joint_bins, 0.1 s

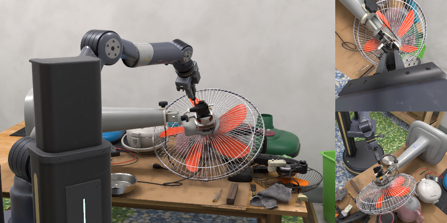R joints 79 44 47 20 52 64, 256 -676 359, 38 -55 -75, 35 -66 66, 21. Torso joints 321. Camera -1120 416 683, 79 -57 -22, -58 -82 1

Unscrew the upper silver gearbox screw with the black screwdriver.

127 129 125 126 130 129 1 128
